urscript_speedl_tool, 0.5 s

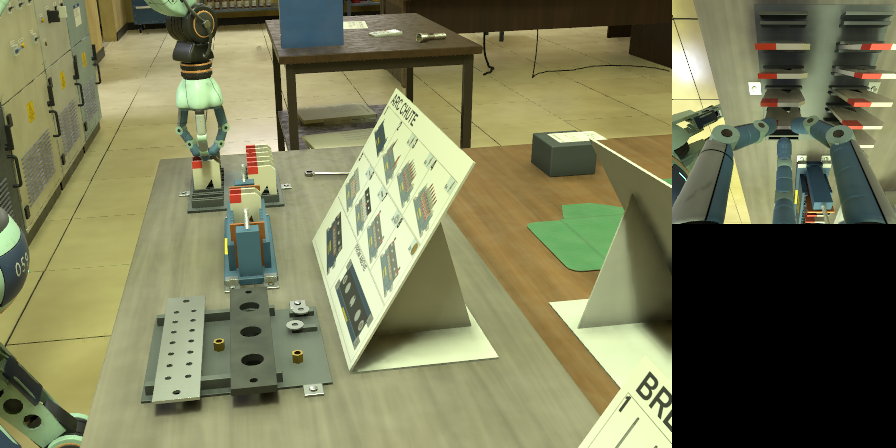R -278 430 1492, 0 100 0, 92 0 -38, 19, tips 0 -18 147, 15 9 146, -15 9 147. Base. Camera 530, -1 37 93, 100 3 0

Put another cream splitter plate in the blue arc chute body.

speedl(in_tool([0.001, -0.001, 0.046, 0.00, 0.00, 0.00]), a=5)
rq_move(241)
set_thumb([0.000, 0.011, 0.000])
set_index([-0.008, -0.004, 0.000])
set_middle([0.010, -0.006, -0.002])
set_base([0.000, 0.000, 0.000])
